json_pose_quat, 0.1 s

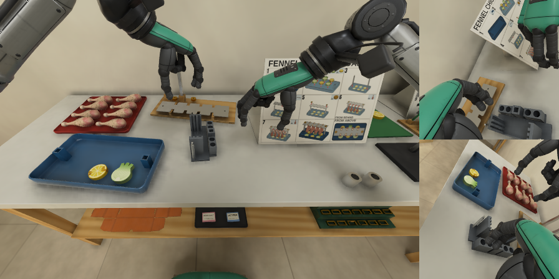R 453 -125 201, 0 0 -100, 25 97 0, 70, tips 15 4 124, 24 89 125, 7 89 126, -10 40 66, -21 39 60. L 513 66 259, 0 -1 -100, -71 70 -1, 66, tips 15 -6 125, 24 -88 125, 6 -87 126, -9 -41 66, -21 -40 59. Base. Head 0 34. Camera 166 2 427, 71 0 -71, 0 -100 0
{"right": {"position": [0.453, -0.125, 0.201], "rotation": [0.001, -0.127, -0.992, 0.000], "gripper": 0.070, "thumb": [0.015, 0.004, 0.124], "index": [0.024, 0.089, 0.125], "middle": [0.007, 0.089, 0.126], "ring": [-0.010, 0.040, 0.066], "little": [-0.021, 0.039, 0.060]}, "left": {"position": [0.513, 0.066, 0.259], "rotation": [0.001, 0.386, -0.922, 0.006], "gripper": 0.066, "thumb": [0.015, -0.006, 0.125], "index": [0.024, -0.088, 0.125], "middle": [0.006, -0.087, 0.126], "ring": [-0.009, -0.041, 0.066], "little": [-0.021, -0.040, 0.059]}, "base": [0.000, 0.000, 0.000], "head": [0.002, 0.601]}

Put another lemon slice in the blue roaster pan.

{"right": {"position": [0.453, -0.126, 0.200], "rotation": [0.001, -0.127, -0.992, -0.001], "thumb": [0.015, 0.005, 0.124], "little": [-0.021, 0.039, 0.059]}, "left": {"position": [0.514, 0.065, 0.259], "rotation": [0.001, 0.386, -0.922, 0.005], "gripper": 0.067, "thumb": [0.015, -0.007, 0.124], "middle": [0.006, -0.087, 0.125], "ring": [-0.010, -0.041, 0.067]}, "base": [0.008, -0.040, 0.000], "head": [-0.001, 0.601]}
